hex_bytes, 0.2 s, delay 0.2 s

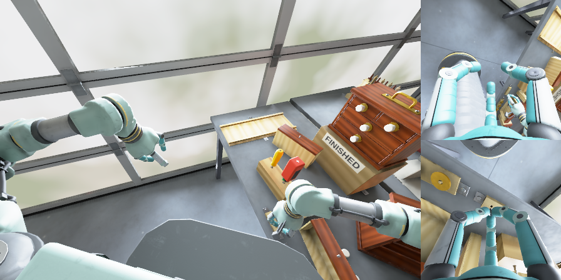R 258 683 200, 1 100 0, -30 0 95, 5, tips 0 -11 146, 9 5 146, -9 5 146. L -174 461 352, 20 95 24, 30 -29 91, 43, tips 0 30 147, 26 -15 147, -26 -15 147. Base. Head 13 47. Camera 1511, 0 73 68, 100 0 0

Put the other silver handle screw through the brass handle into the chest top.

6827E16037FE7FE78CFFF800800800800800800800800800800800800800800800B23800800800800800800800800800800800800800800
